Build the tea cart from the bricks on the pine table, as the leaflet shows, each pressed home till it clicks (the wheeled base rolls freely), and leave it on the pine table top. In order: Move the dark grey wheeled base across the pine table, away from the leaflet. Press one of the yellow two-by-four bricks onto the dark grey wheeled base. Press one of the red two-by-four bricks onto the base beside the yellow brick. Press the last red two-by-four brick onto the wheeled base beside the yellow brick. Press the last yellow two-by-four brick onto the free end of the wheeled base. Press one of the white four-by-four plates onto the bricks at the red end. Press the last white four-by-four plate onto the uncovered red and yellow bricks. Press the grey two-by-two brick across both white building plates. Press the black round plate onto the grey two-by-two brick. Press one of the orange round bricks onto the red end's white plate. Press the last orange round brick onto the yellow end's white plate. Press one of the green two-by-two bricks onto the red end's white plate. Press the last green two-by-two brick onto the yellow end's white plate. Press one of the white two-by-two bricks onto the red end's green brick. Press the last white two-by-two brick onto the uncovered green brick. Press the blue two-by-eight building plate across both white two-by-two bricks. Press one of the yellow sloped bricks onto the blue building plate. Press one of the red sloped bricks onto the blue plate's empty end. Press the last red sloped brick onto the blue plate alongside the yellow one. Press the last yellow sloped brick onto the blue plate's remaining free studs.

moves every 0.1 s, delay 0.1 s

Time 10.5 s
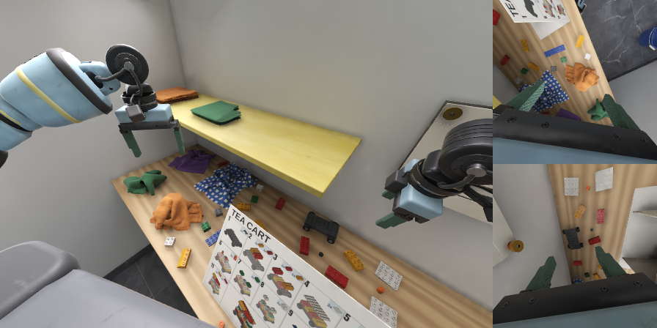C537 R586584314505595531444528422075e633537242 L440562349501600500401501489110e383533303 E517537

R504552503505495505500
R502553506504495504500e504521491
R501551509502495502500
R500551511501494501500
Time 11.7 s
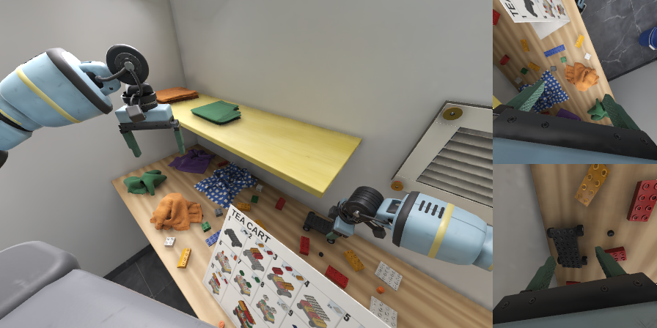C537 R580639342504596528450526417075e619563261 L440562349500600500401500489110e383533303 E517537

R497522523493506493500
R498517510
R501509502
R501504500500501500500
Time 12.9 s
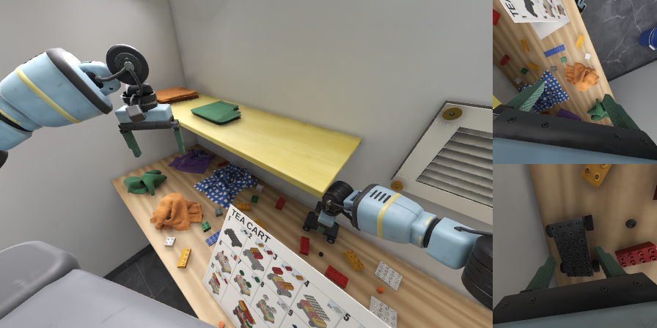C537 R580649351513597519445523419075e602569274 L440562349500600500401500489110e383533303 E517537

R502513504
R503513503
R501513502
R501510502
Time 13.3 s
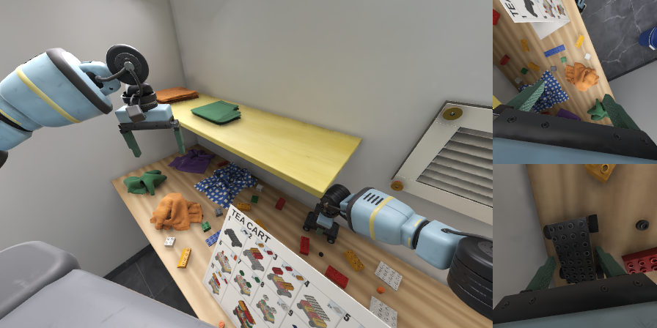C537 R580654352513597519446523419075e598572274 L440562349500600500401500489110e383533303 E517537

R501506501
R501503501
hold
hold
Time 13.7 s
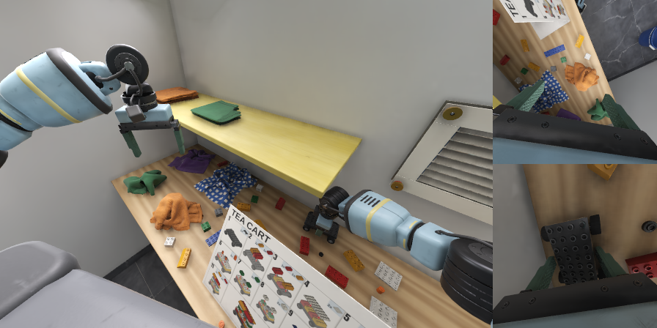C537 R581657353513597519446523419075e597574275 L440562349500600500401500489110e383533303 E517537

hold
R500500500500500500469
hold
hold
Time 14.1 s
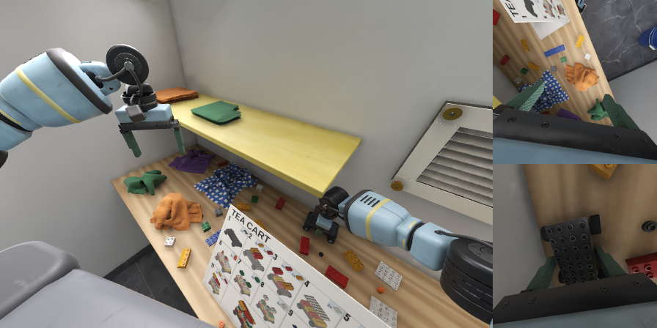C537 R581657353513597519446523419067e597574275 L440562349500600500401500489110e383533303 E517537

hold
R500495499 L501500495
R500486498 L503500487
R503478489 L506500474
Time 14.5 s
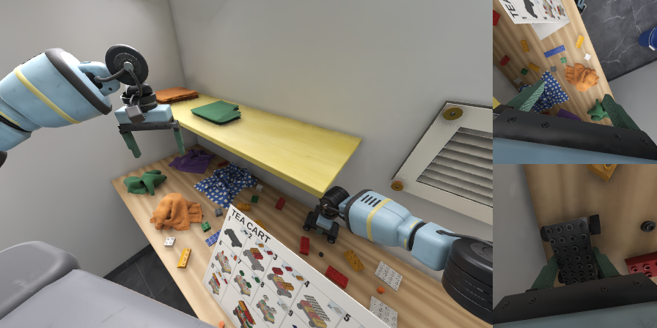C537 R581655352513597519446523419063e597574274 L441562348500600500401500489110e383533302 E517537

R508475472500499500500 L509500462
R513478458500497501500 L510499453
R517485447500496501500 L512499447
R519494438499495500500 L512500447
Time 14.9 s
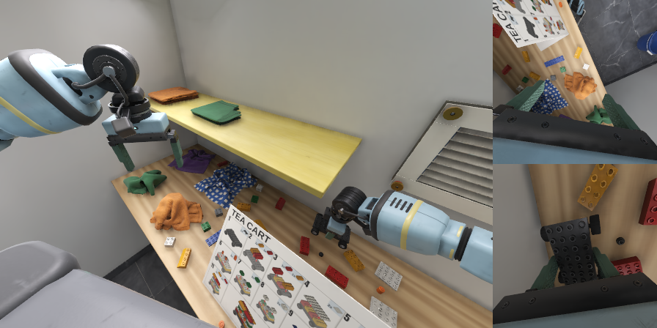C537 R585646340512597520449524418063e611567267 L444562331500600500401500489110e379534299 E517537

R519498434499494500500e542489453 L509500458e495496493
R519499434499493500500e538489450 L506500473
R519499436499493500500e533491448 L503500488
R517500441499494500500e526494450
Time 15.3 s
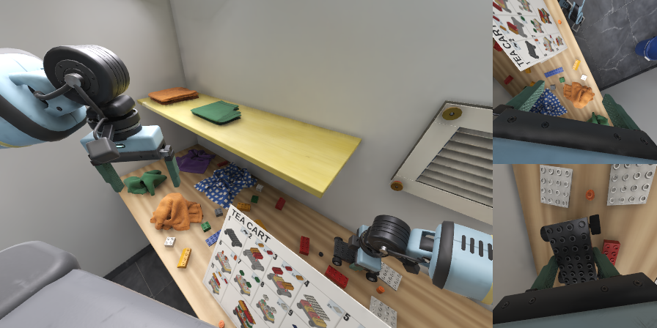C537 R593644312511597521456524413063e629562248 L447563316500600500401500489110e376533296 E517537

R513499457499495500500e518494460 L500500500
R508500472499496500500e510496474
R503501487
R501501496500499500500
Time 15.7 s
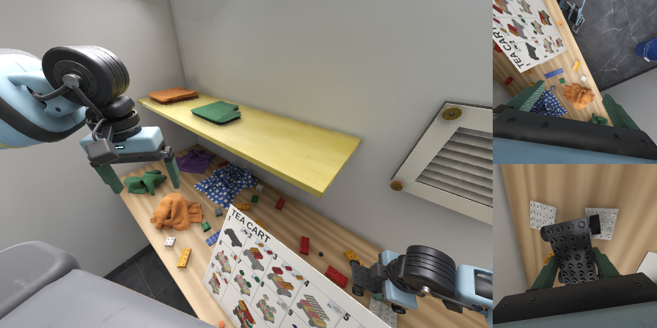C537 R597644297509597521462523410063e637560231 L448563315500600500401500489110e376533296 E517537

hold
hold
hold
hold
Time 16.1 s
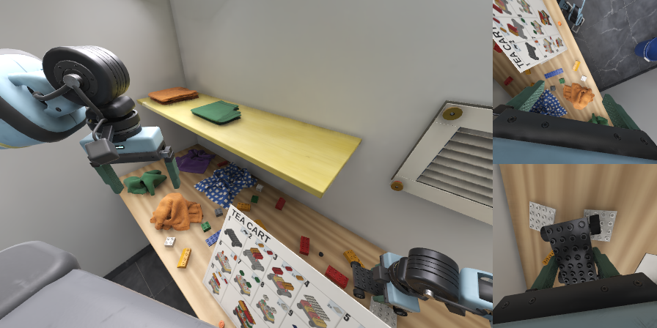C537 R597644296509597521463523410063e638560229 L447563315500600500401500489110e376533296 E517537

R500500501
R501500501
hold
hold
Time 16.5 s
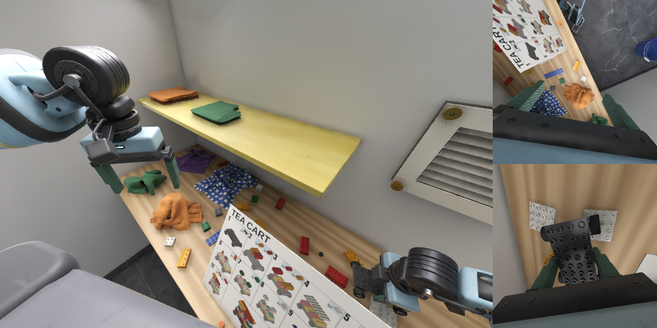C537 R598644296509597521463523410063e638560230 L448563315500600500401500489110e376533296 E517537

hold
B500500496
B498502484
B495505469
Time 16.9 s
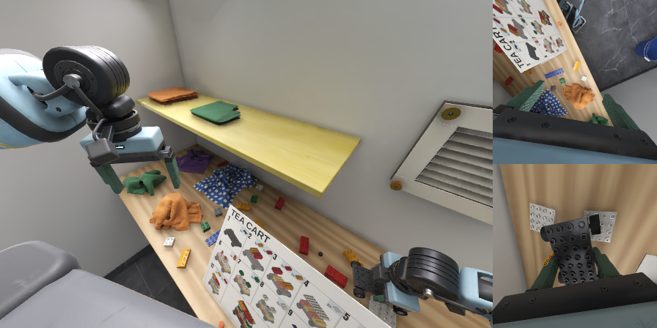C537 R598644296509597521463523410063e638560230 L448563315500600500401500489110e376533295 E517537

B492508454
B491509442
R499499500 B490511433
B489512429
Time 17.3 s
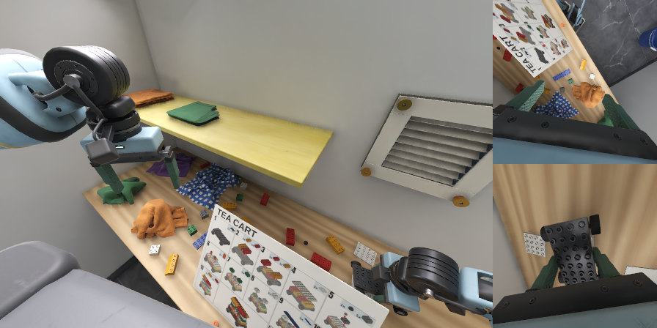C537 R598644296509597521463523410063e638560234 L448563316500600500401500489110e375533294 E517537

B489512429
B490511433
B491509440
B493507450
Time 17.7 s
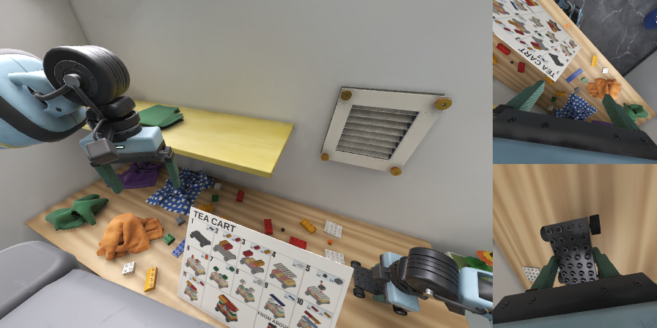C537 R598644296509597521463523410063e638560233 L448563315500600500401500489110e375533294 E517537

B495505465
B497503480
hold
hold
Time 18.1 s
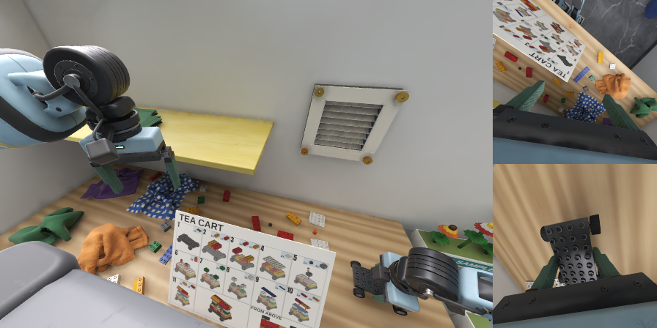C537 R598644296509597521463523410063e638560230 L448563315500600500401500489110e376533296 E517537

hold
hold
hold
R497502493500499500500
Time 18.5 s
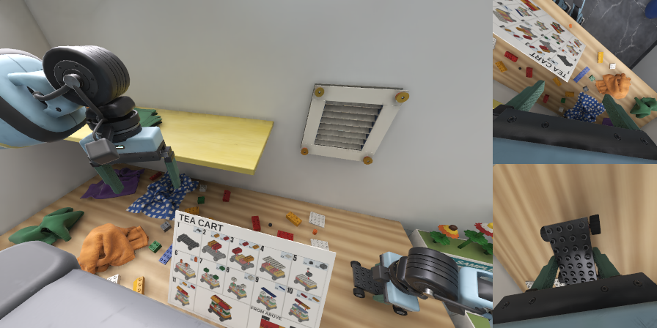C537 R598644296509597521463523410063e638560230 L448563315500600500401500489110e376533296 E517537

R494505486500498500500
R489510474500497500500
R485512464500496500500
R483514458500495501500
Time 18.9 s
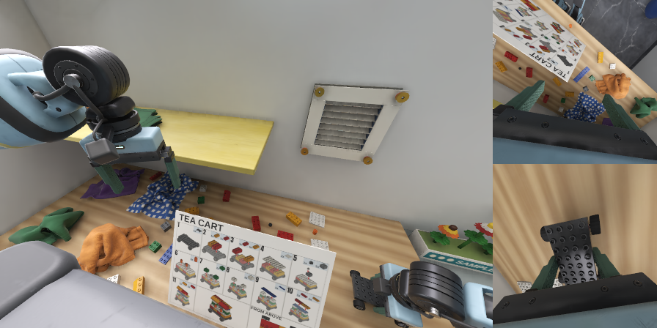C537 R594647288509597521466523409063e638561227 L448563315500600500401500489110e376533296 E517537

R484514460500495501500
R487511469499496500500
R492507481499498500500e500502496
R496508491
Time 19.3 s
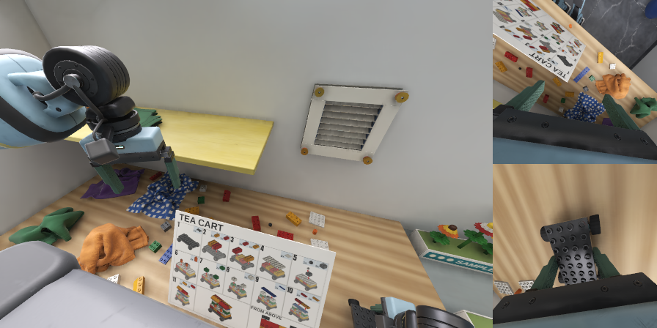C537 R588653273507597522472523407063e639565220 L447563315500600500401500489110e376533296 E517537

R499509497
R500509500500499500500
R500507500
R500504500
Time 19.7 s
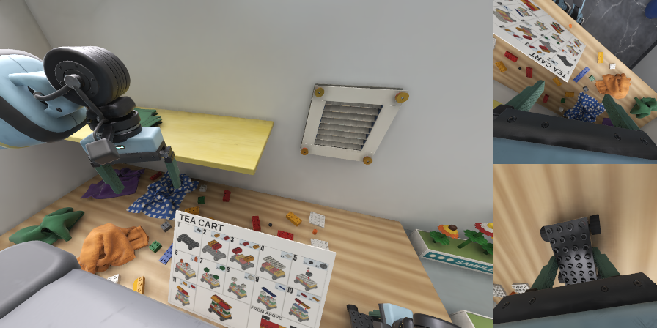C537 R588656272507597521472522407063e639566220 L448563316500600500401500489110e376533296 E517537

hold
hold
R500501500
R500502500
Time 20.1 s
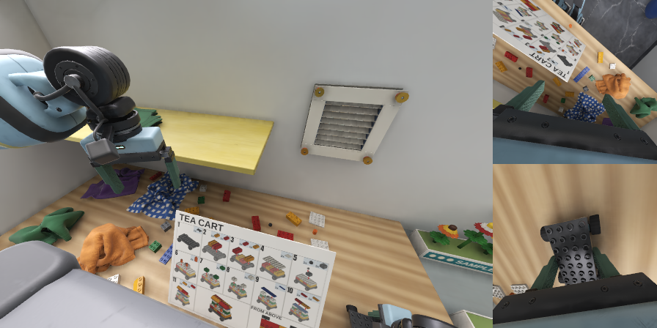C537 R588657272507597522472523407063e639566220 L448563316500600500401500489110e376533296 E517537

hold
hold
hold
hold
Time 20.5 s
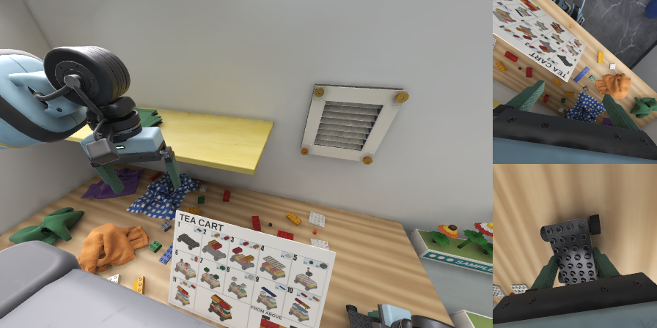C537 R588657272507597522473523407063e639567220 L448563316500600500401500489110e377533296 E517537

E493508
E475531
E453558
E438576
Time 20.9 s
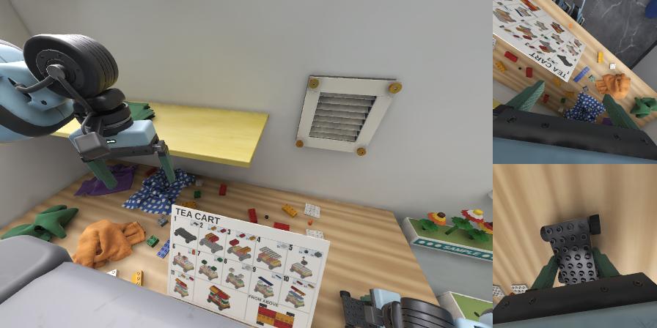C540 R585656277506597522477523405063e639565228 L443562313500600500401500484110e373531290 E514540

E441572
E461548
hold
hold
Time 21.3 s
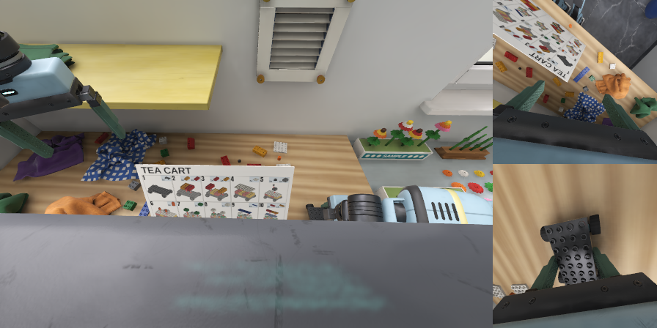C556 R573651299501597523499523403063e636560263 L426556302500600500407500462110e363526264 E501556

hold
hold
hold
hold
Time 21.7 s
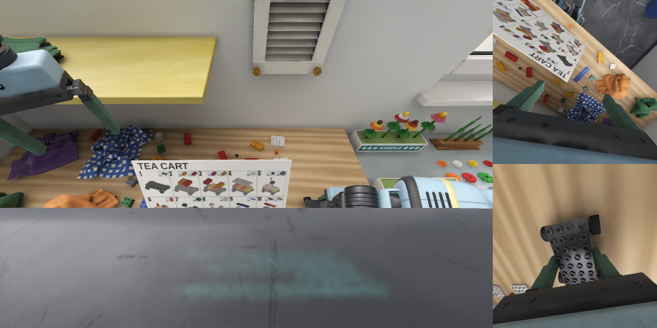C557 R572650300501597523500523403063e636560265 L425556302500600500408500461110e362526263 E500557

R500500500500500500500
hold
hold
hold
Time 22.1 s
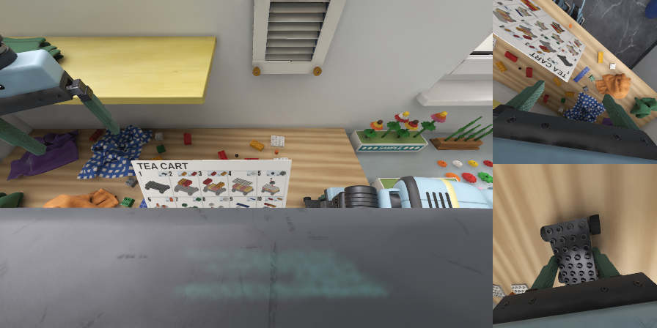C557 R572650300501597523500523403063e635560265 L425556302500600500408500461110e362526263 E500557

R500500500500500500532
hold
hold
hold
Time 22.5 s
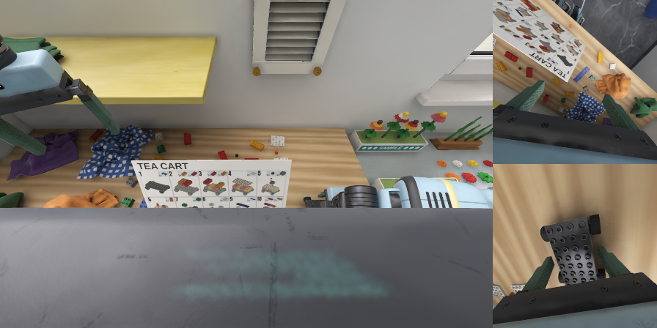C557 R572650300501597523500523403090e636560265 L425556302500600500408500461110e362526263 E500557

R500499500 L501500499
R500493500 L507500494
R500484501499500501500 L515500487
R500467502499497501500 L528500476
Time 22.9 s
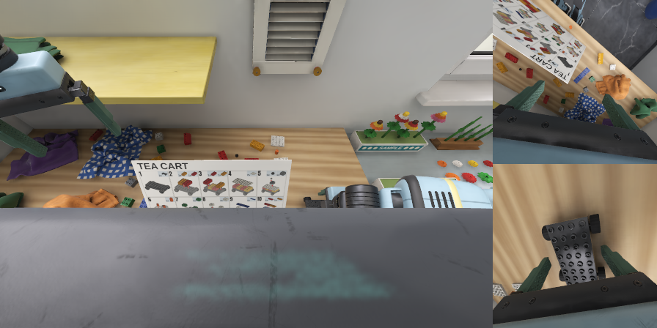C557 R572648300500597523500523403095e636559265 L427556300500600500408500461110e363526263 E500557

R500453505498493500500 L539500467
R498455520497487499500 L535500469
R496466538496481499500 L524500478
R492482551495479499500e484487532 L512500490
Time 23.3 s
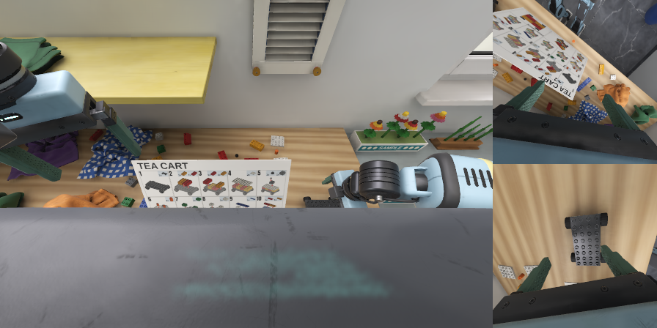C557 R571631306497598519514520403095e638552263 L440556288500600500408500461110e367521270 E500557

R488495557495478498500e476492541
R479503556495478498500e468498547
R470505550495478498500e461502548
R461506543496478497500e455504547
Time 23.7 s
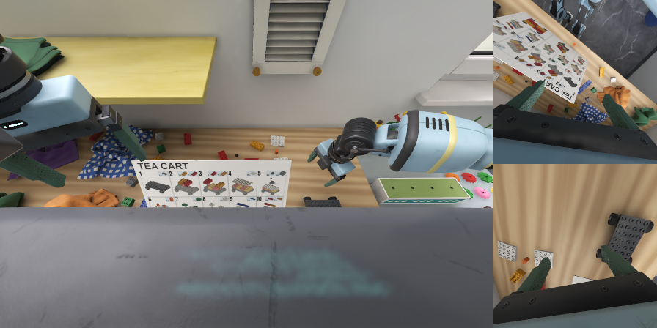C557 R564629329495599510545511411095e629548279 L442556286500600500408500461110e369520271 E500557

R455506539497478497500
R458517533497478497500
R465526530497479497500
R478528521498482497500
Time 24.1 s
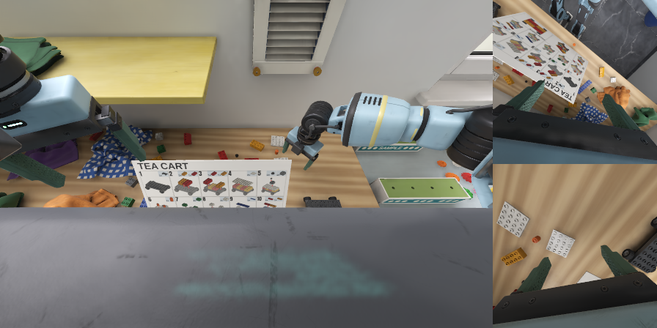C557 R547634345497600503571504430095e608551297 L442556286500600500408500461110e369520271 E500557

R490522513499485497500
R498513506499491498500
hold
hold
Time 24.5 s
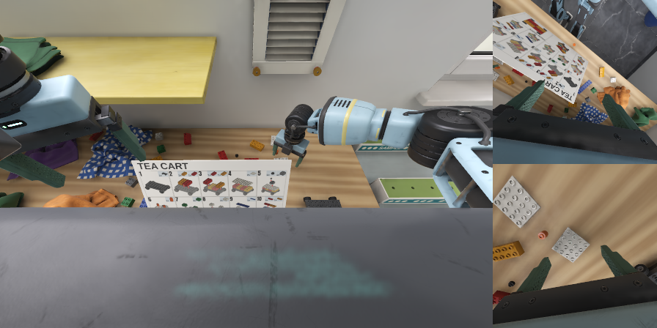C557 R542642350500600499583500444095e596557303 L442556286500600500408500461110e369520271 E500557

R501500499501500500500
hold
hold
hold
